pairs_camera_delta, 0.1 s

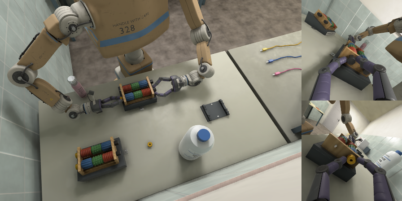R -164 -5 905, 95 -27 14, 24 38 -89, 26, tips 0 -21 146, 0 21 146. L 26 -61 932, -95 28 -14, -24 -94 -24, 20, tips 0 18 146, 0 -19 147. Base. Camera 882, 0 -45 -90

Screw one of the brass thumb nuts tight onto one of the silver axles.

R: position x=+0 y=+0 z=+0 rotation rx=-7.0 ry=+1.9 rz=-0.9 grip=-6 thumb thumb_x=+0 thumb_y=+0 thumb_z=-1 index index_x=+0 index_y=-4 index_z=+0 | L: position x=-1 y=+0 z=+0 rotation rx=+6.7 ry=-1.6 rz=+1.4 grip=-16 thumb thumb_x=+0 thumb_y=-2 thumb_z=-1 index index_x=+0 index_y=+2 index_z=+0 | base forward=+0 left=+0 turn_left=+0.0
